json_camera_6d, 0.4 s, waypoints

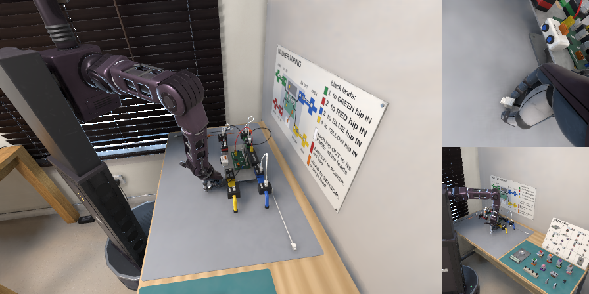R -46 168 835, -11 85 51, 62 -34 71, 13, tips 13 21 105, 13 57 105, 5 37 62, -8 34 56, -18 33 50. Base. Camera 646, -8 -80 -60
{"arm": {"position": [-0.046, 0.168, 0.835], "rotation": [-0.778, -0.397, 0.487, 0.617, -0.344, 0.707], "gripper": 0.013, "thumb": [0.013, 0.021, 0.105], "index": [0.013, 0.057, 0.105], "middle": [0.005, 0.037, 0.062], "ring": [-0.008, 0.034, 0.056], "little": [-0.018, 0.033, 0.050]}, "base": [0.000, 0.000, 0.000]}

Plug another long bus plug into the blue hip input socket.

{"arm": {"position": [-0.046, 0.168, 0.835], "rotation": [-0.779, -0.396, 0.487, 0.617, -0.344, 0.707], "gripper": 0.005, "thumb": [0.013, 0.027, 0.105], "index": [0.013, 0.051, 0.105], "middle": [0.005, 0.037, 0.061], "ring": [-0.008, 0.034, 0.055], "little": [-0.018, 0.033, 0.049]}, "base": [0.000, 0.000, 0.001]}
